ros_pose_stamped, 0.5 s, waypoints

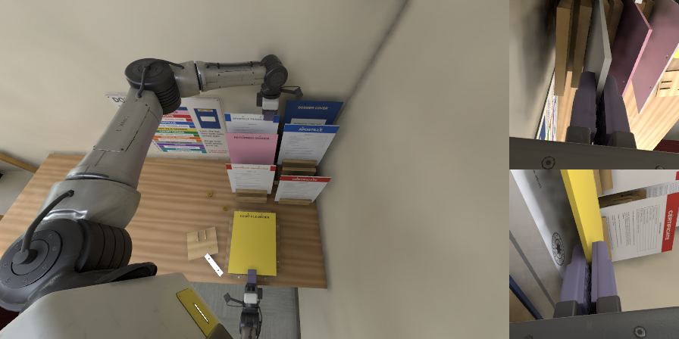R 163 18 62, 77 63 -1, 0 0 100, 2. L 613 334 463, -3 -2 -100, -77 -63 3, 4. Base. Head 42 62. Camera 208 43 951, 35 31 -88, 67 -74 0
right_pose: {position: {x: 0.1630, y: 0.0179, z: 0.0621}, orientation: {x: 0.303, y: 0.641, z: 0.637, w: 0.302}}
right_gripper: {position: 0.0025}
left_pose: {position: {x: 0.6131, y: 0.3338, z: 0.4626}, orientation: {x: 0.904, y: -0.428, z: -0.008, w: 0.014}}
left_gripper: {position: 0.0039}
base: {forward: 0.0000, left: 0.0000, turn_left: 0.000}
head: {pan: 0.732, tilt: 1.081}

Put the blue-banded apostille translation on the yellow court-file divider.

right_pose: {position: {x: 0.1630, y: 0.0179, z: 0.0633}, orientation: {x: 0.304, y: 0.644, z: 0.634, w: 0.301}}
right_gripper: {position: 0.0000}
left_pose: {position: {x: 0.6132, y: 0.3338, z: 0.4741}, orientation: {x: 0.903, y: -0.428, z: -0.008, w: 0.013}}
left_gripper: {position: 0.0002}
base: {forward: -0.0001, left: -0.0001, turn_left: 0.000}
